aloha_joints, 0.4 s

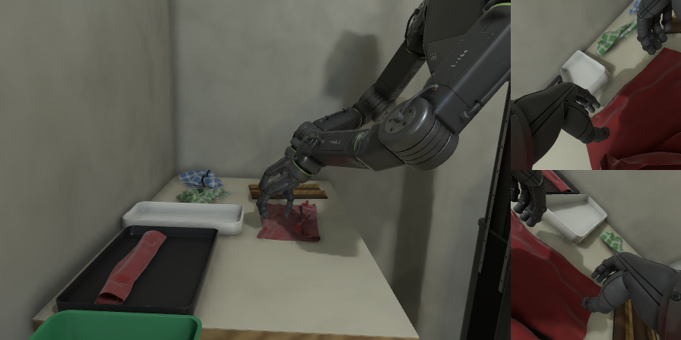R joints 16 40 -50 95 11 -49 53, 478 -202 43, 0 3 -100, 100 3 0, 36, tips 12 15 104, 18 64 105, 4 64 105, -11 64 102, -23 66 92. L joints 34 10 -76 78 2 -63 73, 474 -45 43, -1 -4 -100, -100 9 1, 37, tips 12 -15 104, 18 -64 105, 4 -64 105, -11 -64 102, -23 -66 92. Torso joints 933. Base. Camera 483 853 373, 5 -97 -24, -100 -6 2
[0.599, 0.174, -1.332, 1.366, 0.027, -1.107, 1.273, 0.45, 0.012, -0.015, 0.104, 0.018, -0.064, 0.105, 0.004, -0.064, 0.105, -0.011, -0.064, 0.102, -0.023, -0.066, 0.092, 0.281, 0.696, -0.867, 1.654, 0.185, -0.860, 0.924, 0.45, 0.012, 0.015, 0.104, 0.018, 0.064, 0.105, 0.004, 0.064, 0.105, -0.011, 0.064, 0.102, -0.023, 0.066, 0.092, 0.933, 0.000, 0.000, 0.000]

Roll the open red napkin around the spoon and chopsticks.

[0.599, 0.172, -1.330, 1.364, 0.015, -1.106, 1.280, 0.45, 0.013, -0.015, 0.104, 0.018, -0.063, 0.105, 0.004, -0.064, 0.105, -0.011, -0.064, 0.102, -0.023, -0.066, 0.092, 0.279, 0.693, -0.862, 1.651, 0.173, -0.851, 0.930, 0.45, 0.012, 0.015, 0.104, 0.018, 0.064, 0.105, 0.004, 0.064, 0.105, -0.011, 0.064, 0.102, -0.023, 0.066, 0.092, 0.933, 0.000, 0.000, 0.000]
